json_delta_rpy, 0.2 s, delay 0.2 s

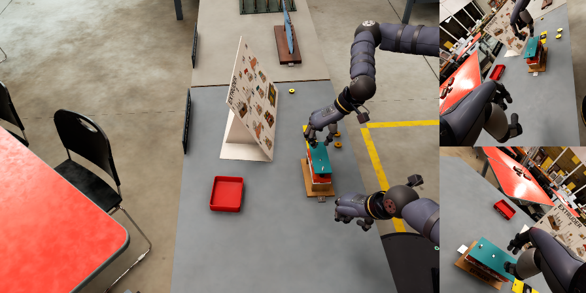R 481 -4 997, 0 0 -100, 97 26 0, 22, tips 15 28 125, 24 66 126, 6 65 126, -10 40 66, -21 39 59. L 374 282 996, 0 0 -100, -82 57 0, 13, tips 18 -27 106, 17 -67 107, 6 -44 74, -10 -40 66, -22 -39 60. Base. Camera 488 973 1923, 23 -68 -70, -96 -25 -7

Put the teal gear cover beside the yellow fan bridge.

{"right": {"grip": 0.06, "thumb": {"thumb_x": 0.1, "thumb_y": 2.4, "thumb_z": 0.1}, "index": {"index_x": 0.0, "index_y": -4.3, "index_z": 0.2}, "middle": {"middle_x": 0.0, "middle_y": -3.5, "middle_z": 0.0}}}
